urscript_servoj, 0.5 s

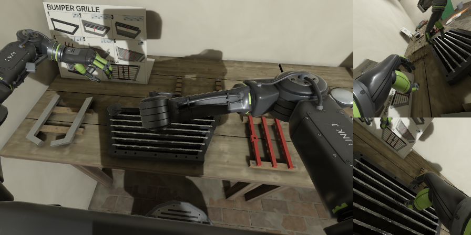R joints 80 2 -97 106 36 -93 102, 422 105 76, 9 4 -100, 99 6 9, 38, tips 15 20 125, 24 67 125, 6 79 127, -10 40 66, -21 39 60. L joints 68 50 -63 45 -45 88 88, 548 339 117, 6 -42 -91, -15 89 -42, 39, tips 15 -20 124, 24 -74 125, 7 -74 125, -10 -40 66, -22 -39 59. Torso joints 447. Base. Head 6 55. Camera 96 11 545, 57 6 -82, 11 -99 0
servoj([1.3898, 0.0435, -1.6905, 1.8515, 0.6263, -1.6230, 1.7805]) # right
rq_move(154) # right
set_thumb([0.015, 0.020, 0.125]) # right
set_index([0.024, 0.067, 0.125]) # right
set_middle([0.006, 0.079, 0.127]) # right
set_ring([-0.010, 0.040, 0.066]) # right
set_little([-0.021, 0.039, 0.060]) # right
servoj([1.1906, 0.8762, -1.0955, 0.7777, -0.7841, 1.5356, 1.5368]) # left
rq_move(152) # left
set_thumb([0.015, -0.020, 0.124]) # left
set_index([0.024, -0.074, 0.125]) # left
set_middle([0.007, -0.074, 0.125]) # left
set_ring([-0.010, -0.040, 0.066]) # left
set_little([-0.022, -0.039, 0.059]) # left
set_torso([0.447])
set_base([0.000, 0.000, 0.0000])
set_head([0.1056, 0.9612])

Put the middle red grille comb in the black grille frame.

servoj([1.4836, 0.3470, -1.7183, 2.0941, 0.6500, -1.3884, 1.5043]) # right
rq_move(189) # right
set_thumb([0.015, 0.027, 0.124]) # right
set_middle([0.006, 0.067, 0.126]) # right
servoj([1.1935, 0.8791, -1.0949, 0.7819, -0.7839, 1.5363, 1.5417]) # left
set_middle([0.007, -0.073, 0.125]) # left
set_little([-0.021, -0.039, 0.059]) # left
set_torso([0.445])
set_base([0.000, 0.000, 0.0002])
